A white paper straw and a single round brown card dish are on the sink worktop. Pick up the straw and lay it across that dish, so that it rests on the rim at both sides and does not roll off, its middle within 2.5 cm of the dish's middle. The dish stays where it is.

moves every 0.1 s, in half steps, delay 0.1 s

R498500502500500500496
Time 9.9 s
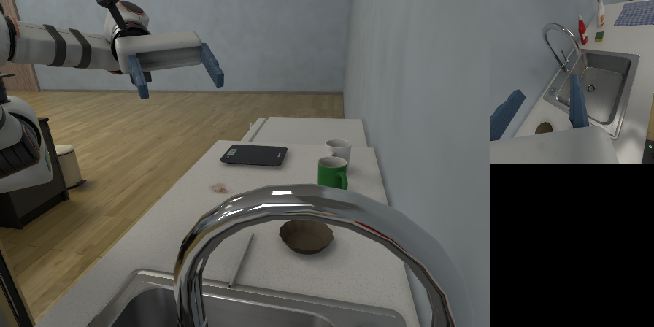C524 R466522359535539415407504463096e395504361

R503512508502500500500
R512530516504500501490
R519552524508502503500
R524574529513502504492
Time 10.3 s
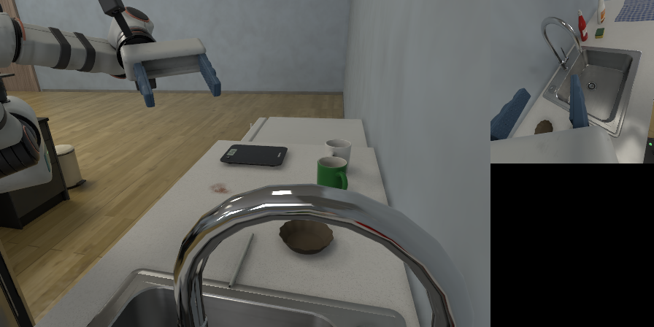C524 R468526361535541416407504464085e397503362

R526590531513500504500
R526598531515500504492
R524600529517500504500
R522600527515500504492
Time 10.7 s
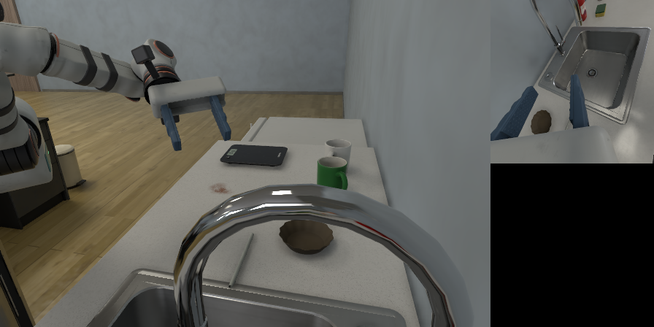C524 R474547367532551420406505465069e405504366

R520600528515500504500
R520600528517500504493
R520600528517500504500
R520600526517502504496
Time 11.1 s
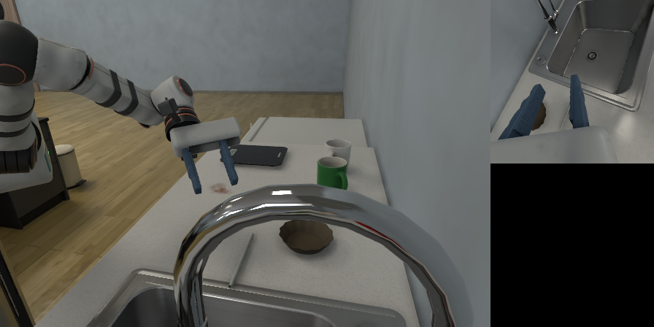C524 R479570372529560426406505467054e415508370

R520600526517500504500
R520602528516500502500
R517590524514500502500
R515574520512500502500
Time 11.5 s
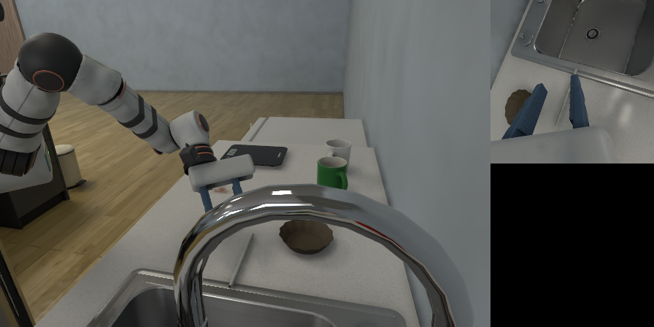C524 R484592377526569433405506469050e425512379

R510552515510498501500
R506532511
R503516508
R501506504
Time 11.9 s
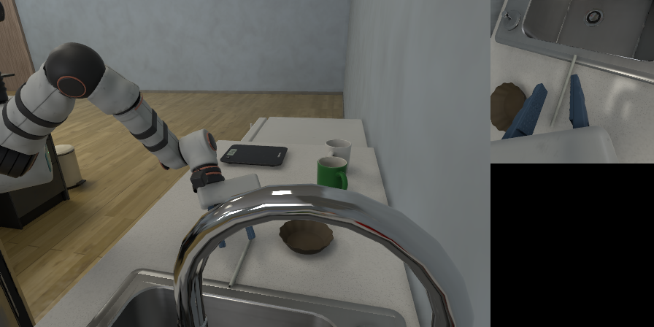C524 R486603380525573436405506469050e430516385

hold
hold
hold
R498498502
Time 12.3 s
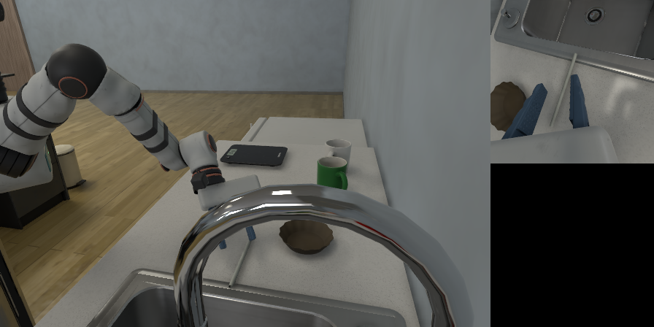C524 R486604380526573437405507469050e431517385

R502502500500500500493
R509514489
R514526482500500500489
R512534484500498500500
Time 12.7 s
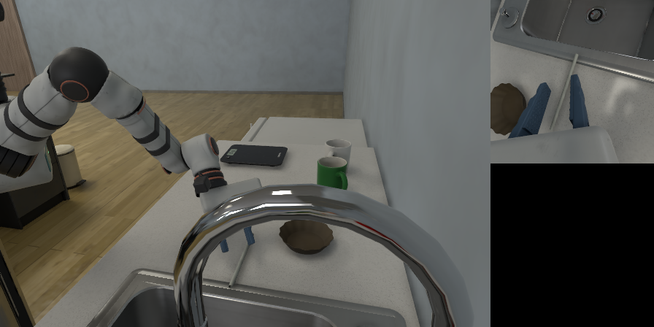C524 R488606378526573437405507469038e432518385

R507534491
R502524498
R500514502500500498483
R506506503
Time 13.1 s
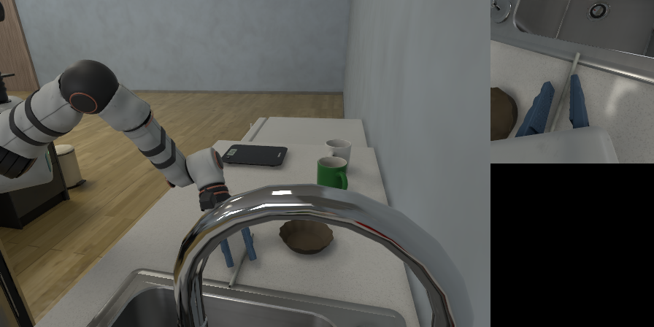C524 R489612376526573437405506469031e434523384

R511500505500500500491
R509498505
R506498503
hold
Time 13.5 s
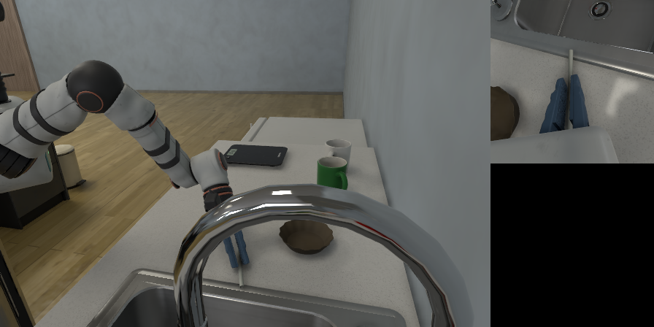C524 R492613377526573437405506469011e436524388

hold
R496498503500500498496
hold
hold
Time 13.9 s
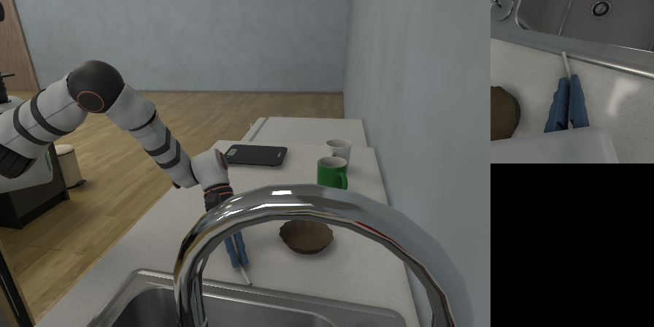C524 R492613377526573437405507469007e436524388

R500498500
hold
hold
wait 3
R494496503
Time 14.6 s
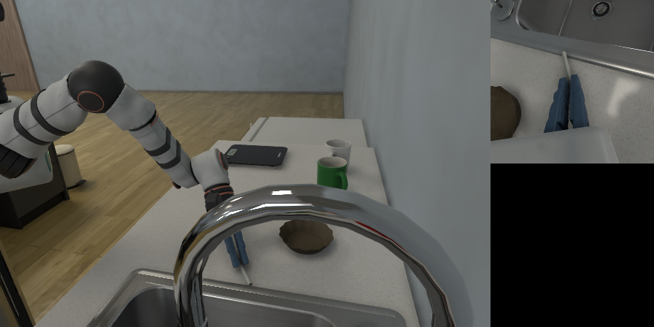C524 R492613377526573437405507469007e436524388

hold
hold
hold
R500486500
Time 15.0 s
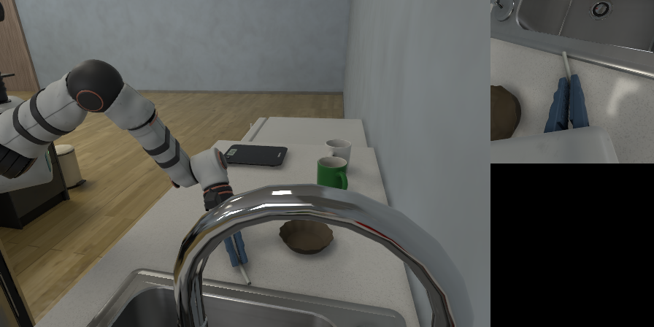C524 R492613377526573437405507469007e435523388

R502472502500498500500
R507464505500490500500
R515462508500480502500
R526460511498472502500
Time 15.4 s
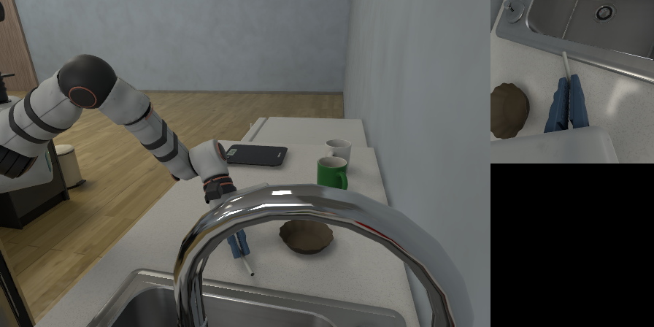C524 R494607378530573438407507463007e434521386

R536462515498466502500
R543466518498464502500
R547470520498464502500
R549476521500466500500
